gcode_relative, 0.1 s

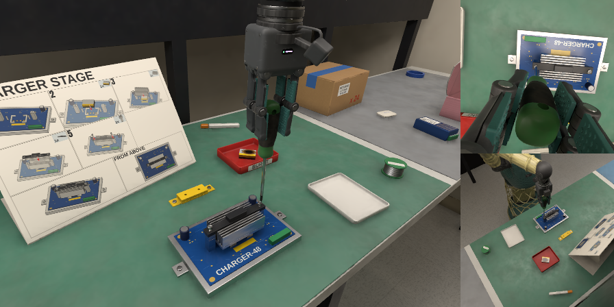R 719 -68 244, 1 0 -100, -3 100 0, 31. Base. Camera 341 163 440, 79 -34 -51, -38 -92 3

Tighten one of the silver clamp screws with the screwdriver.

G91 G1 X0.0 Y0.5 Z-0.3 A0.0 B0.0 C12.2 S22.2
